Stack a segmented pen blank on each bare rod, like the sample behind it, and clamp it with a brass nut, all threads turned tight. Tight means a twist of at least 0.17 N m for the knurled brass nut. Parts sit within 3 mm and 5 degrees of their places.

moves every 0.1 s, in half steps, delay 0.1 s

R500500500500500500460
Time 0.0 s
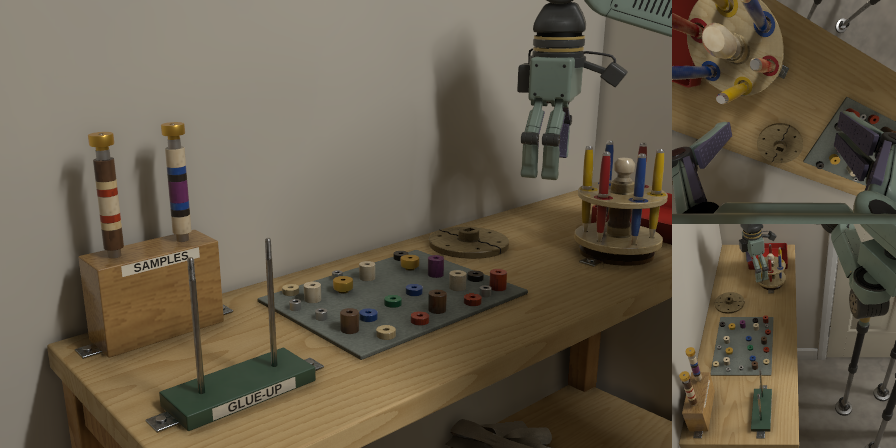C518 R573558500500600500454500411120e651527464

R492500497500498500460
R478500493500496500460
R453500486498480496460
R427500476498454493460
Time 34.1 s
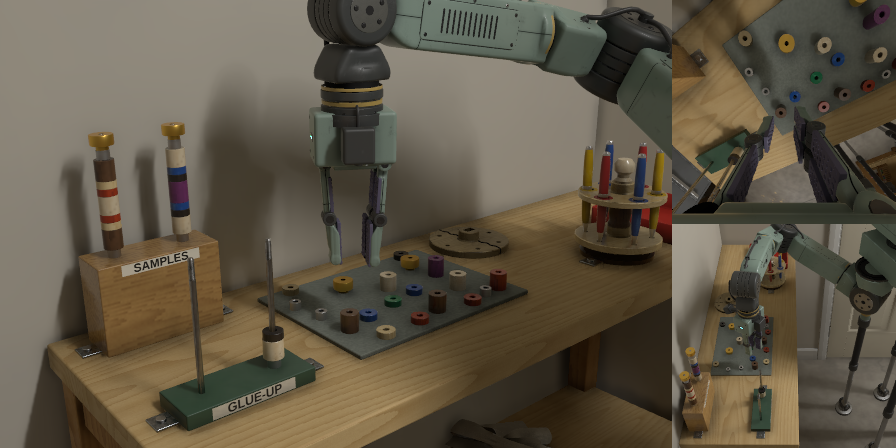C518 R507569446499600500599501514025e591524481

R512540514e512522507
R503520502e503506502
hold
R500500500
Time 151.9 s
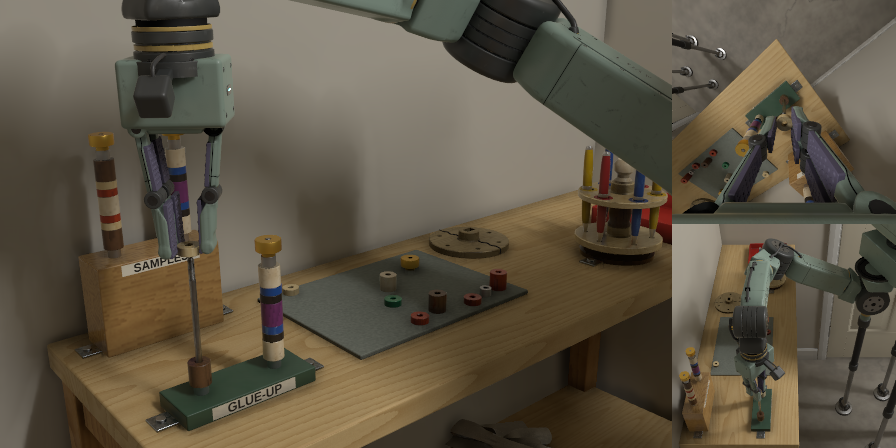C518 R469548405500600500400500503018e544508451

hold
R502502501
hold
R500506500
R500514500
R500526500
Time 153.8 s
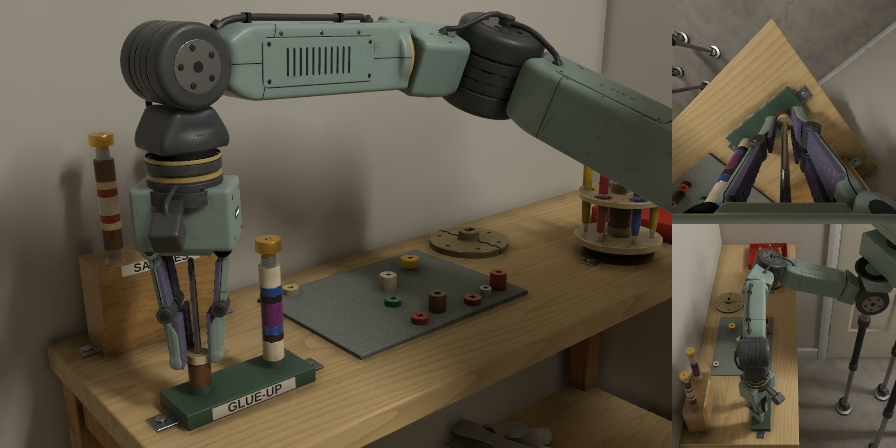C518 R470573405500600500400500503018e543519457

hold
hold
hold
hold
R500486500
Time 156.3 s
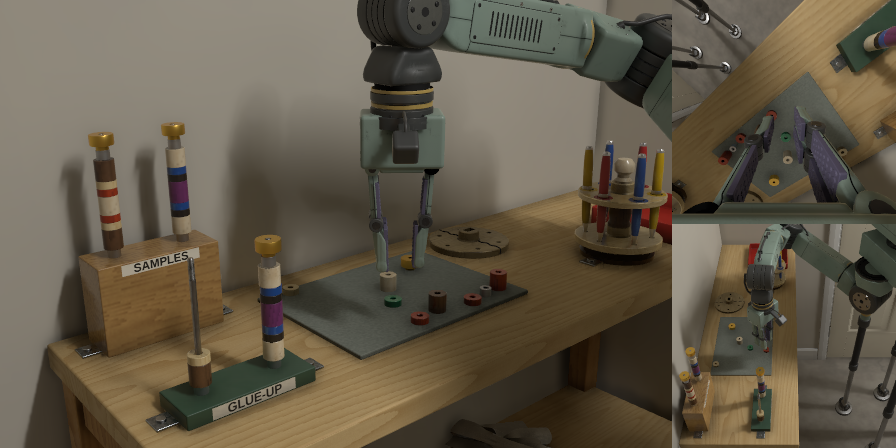C518 R521569444499600500400499503025e603526483

R515540510e520516503
R503518502
hold
R500500500
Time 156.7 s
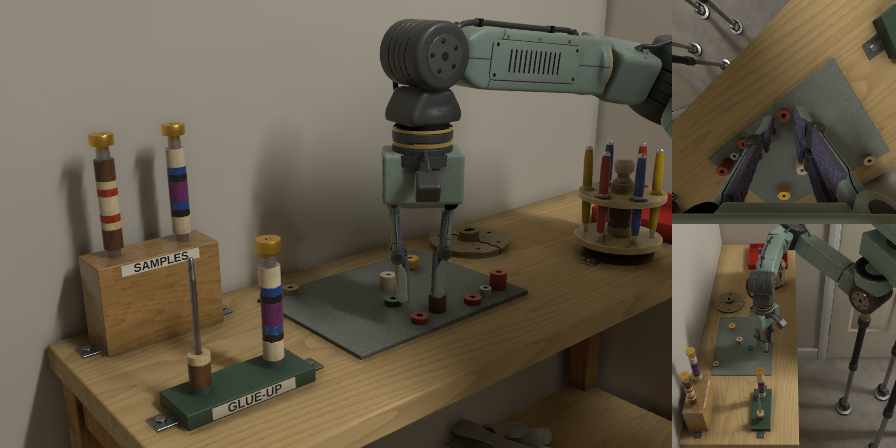C518 R524576446500600500400500503025e605528483

hold
R500500500
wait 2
R500506500
R500516500
R500526500
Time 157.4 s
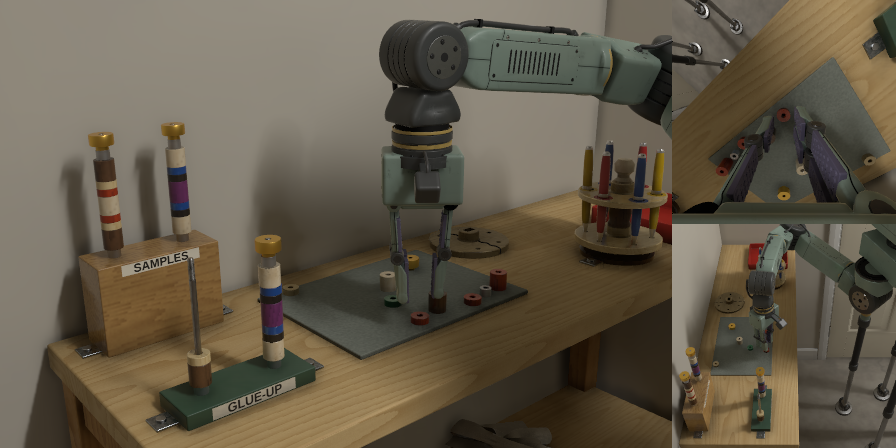C518 R524577446500600500400500503025e605529483

R500530500
R500526500
R500518500
R500510500
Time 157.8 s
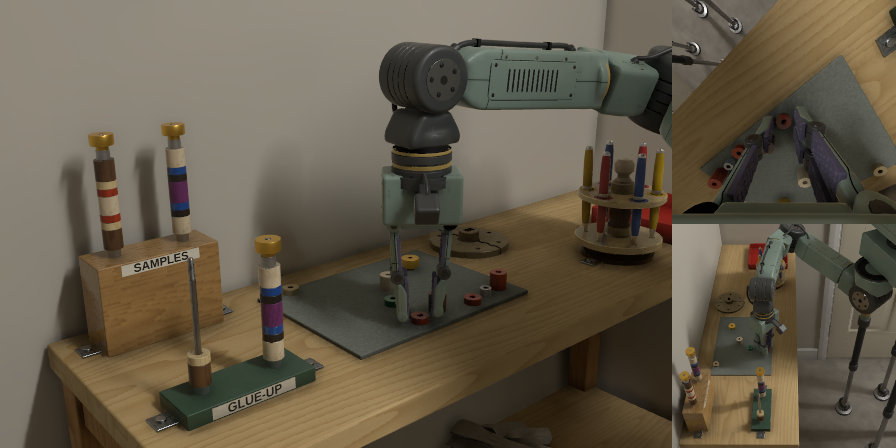C518 R524582446500600500400500503025e605532484

hold
hold
R500498500500500500475
hold
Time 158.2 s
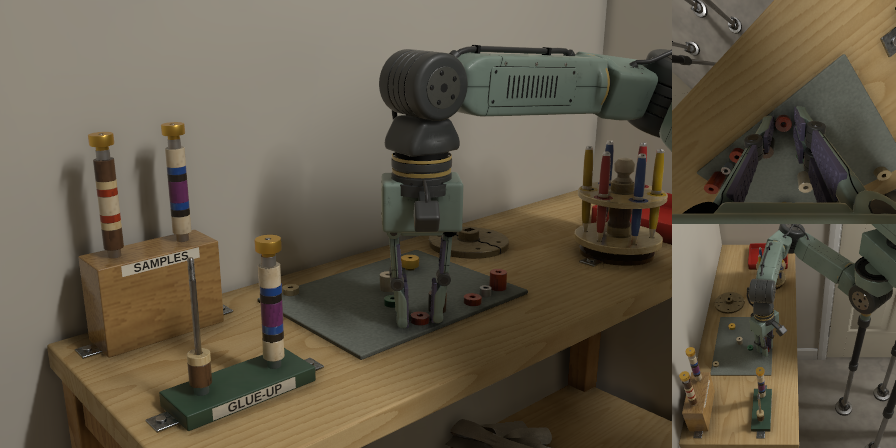C518 R524584446500600500400500503025e605532484

R500500500
hold
hold
hold
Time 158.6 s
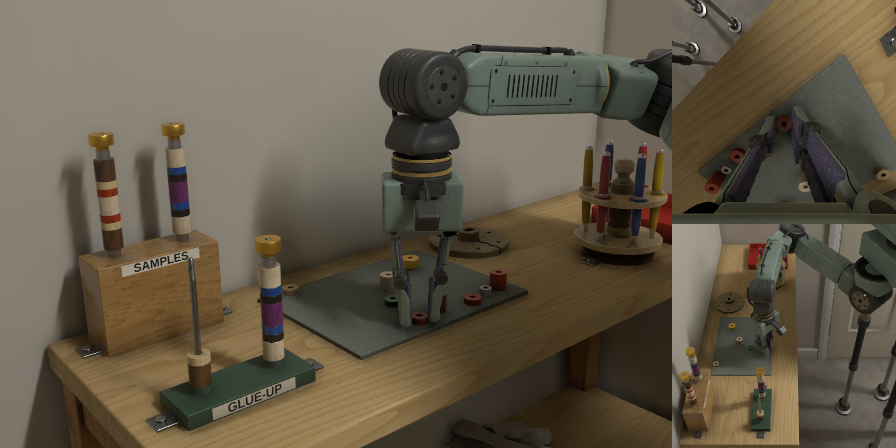C518 R524584446500600500400500503019e605532484

hold
hold
R500486500
R500466500
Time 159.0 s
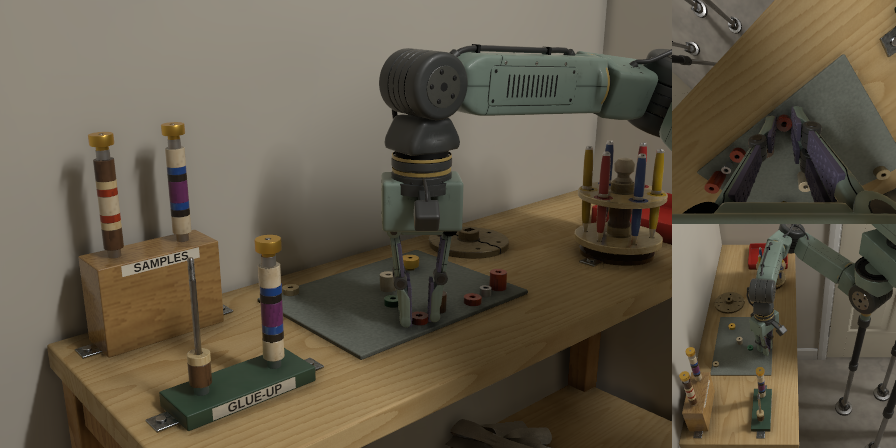C518 R524584446500600500400500503018e605532484

R497438498e496464492
R489414491
R467412477
R446420462
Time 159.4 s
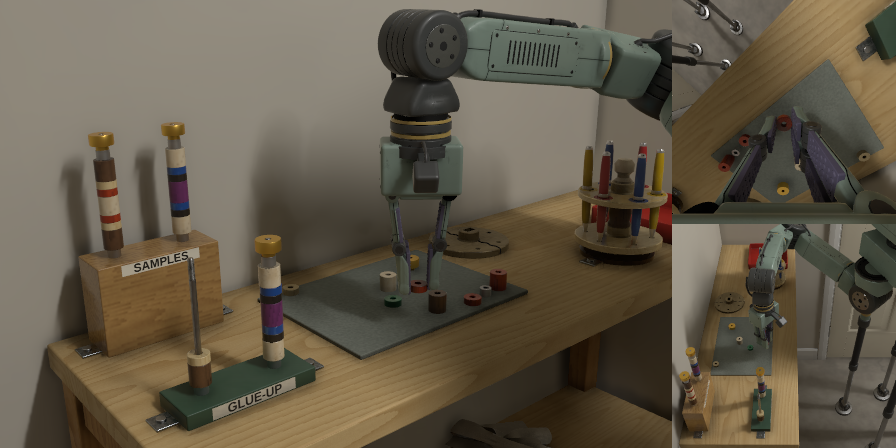C518 R523571445500600500400500503018e604526483

R429430451
R424440445e411450471
R421442442e409450464
R421446442e410458459
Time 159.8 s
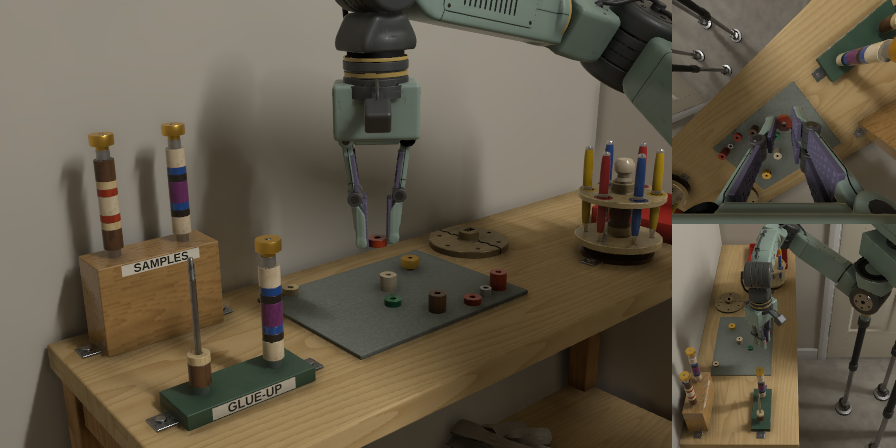C518 R510556435501600500400501503018e587515478

R417454440e408468455
R413466439e407474450
R411478438e408486448
R410488437e396514448
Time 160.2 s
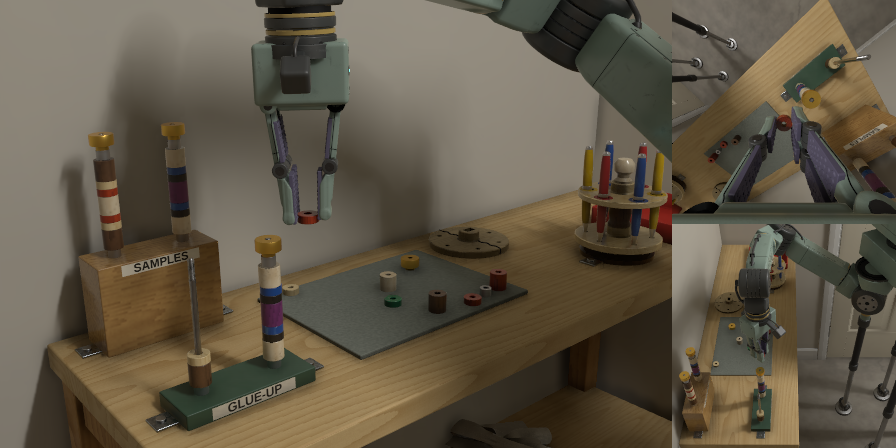C518 R492546422501600500400501504018e567507467

R413498439e404522447
R418504443
R441510459
R466516476
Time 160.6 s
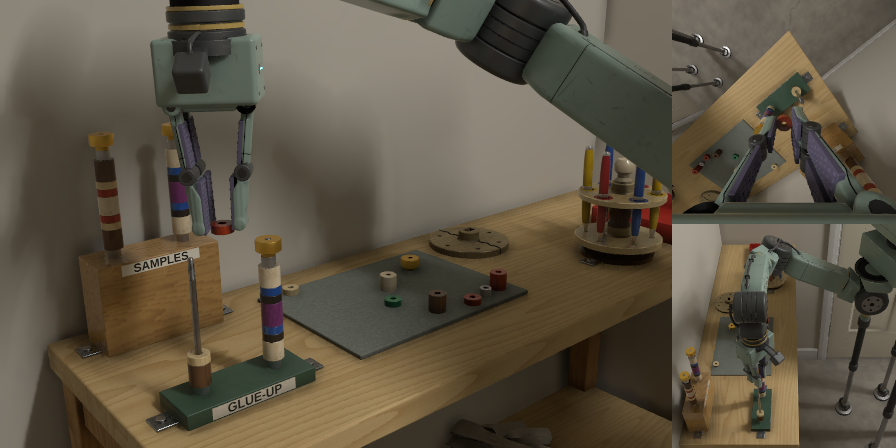C518 R474544409501600500400501503018e547510455

R486516492
R496512499
R500508500
hold
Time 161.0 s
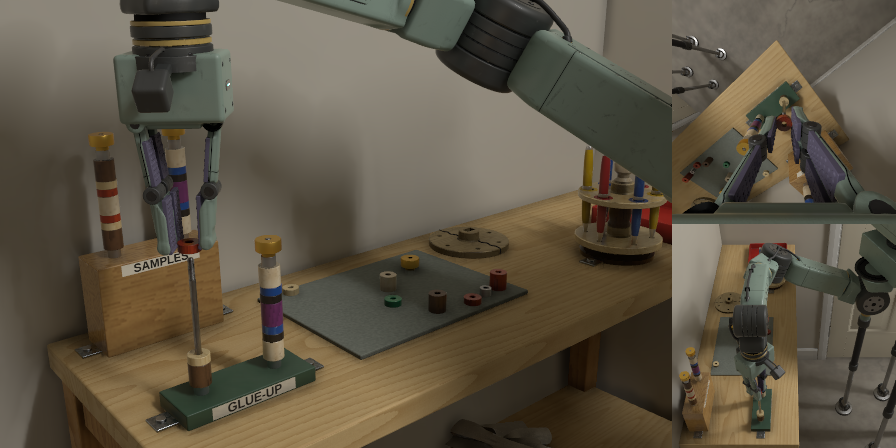C518 R469547405500600500400500503018e543511452

hold
hold
R500506500
R500512500
R499522502
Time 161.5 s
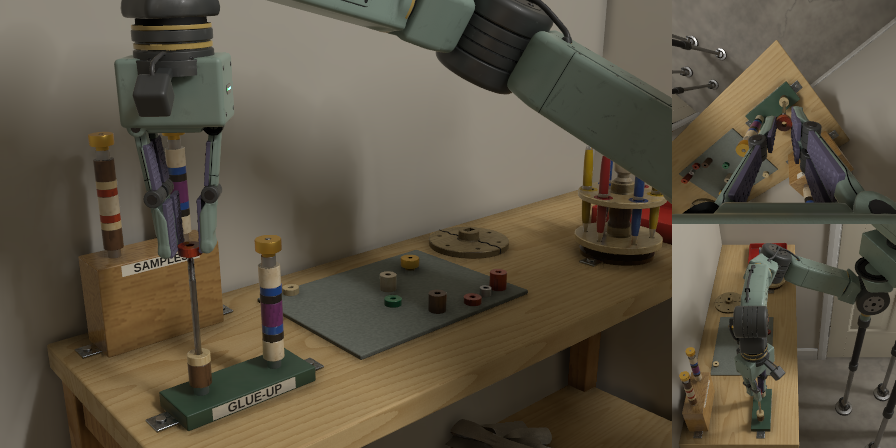C518 R469547405500600500400500503018e543512452

R499532502
R500552500e502518514
R500568500e502524517
R500574500e501530518
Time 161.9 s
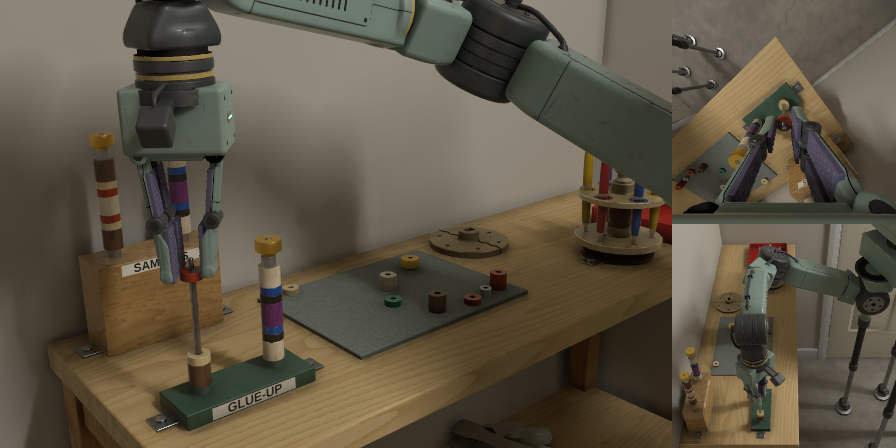C518 R469556405500600500400500503018e543516455

R500572500e498534516
R500554500e499524512
R500534500
R502514501
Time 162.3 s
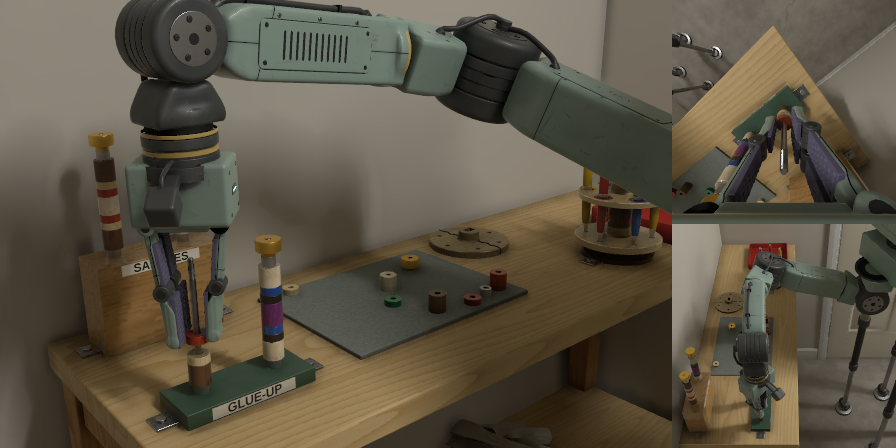C518 R469570405500600500400500503018e542521458

R500504500
hold
R500500500
R500500500500500500510
R500500500500500500507
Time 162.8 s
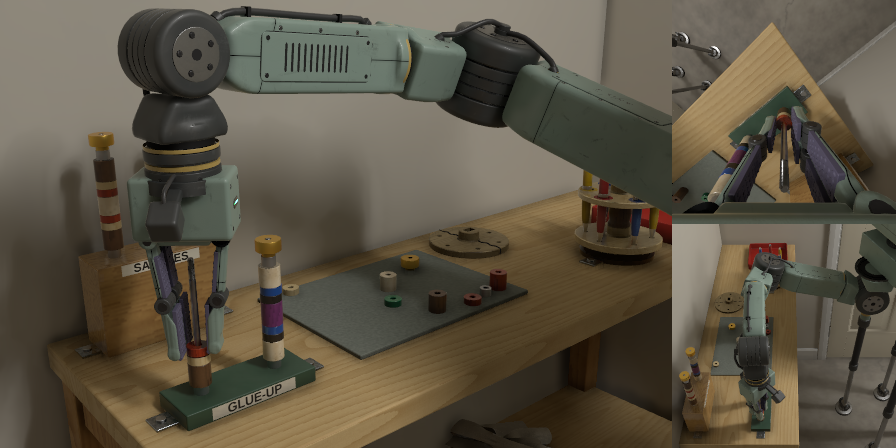C518 R469571405500600500400500503018e542522458

hold
hold
hold
hold
R500486500
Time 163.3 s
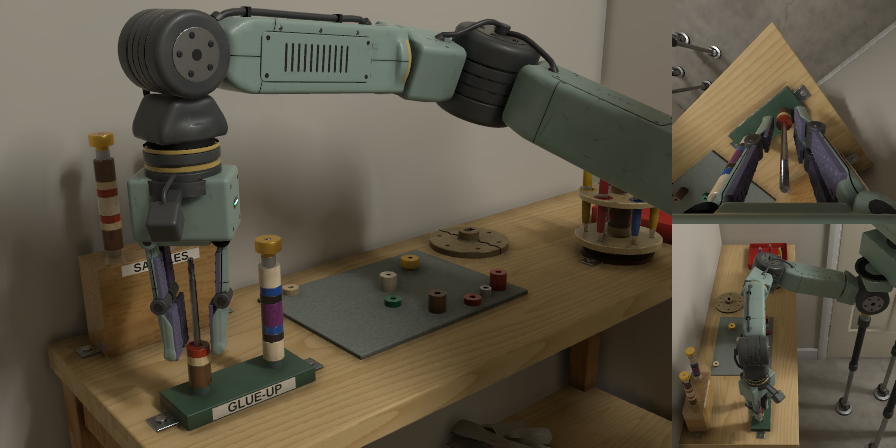C518 R469571405500600500400500503025e542522458

R500470500
R500442500
R500418500
R502404501e503454477
